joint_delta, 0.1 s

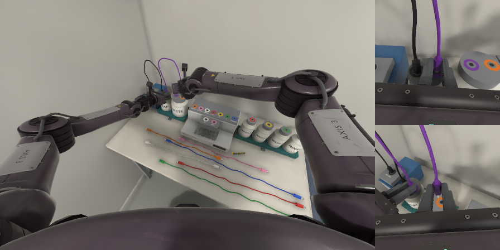R joints 94 13 -106 75 -34 -37 129, 730 36 256, 84 16 -52, 19 -98 0, 14. L joints 72 34 -102 62 8 -1 87, 783 136 167, 83 -46 -32, -49 -87 0, 14. Torso joints 822. Base. Head 0 52. Camera 130 1 674, 61 0 -79, 0 -100 0

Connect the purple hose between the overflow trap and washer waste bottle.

R500499500497501502499494 L499493498489490502502493 B500500500
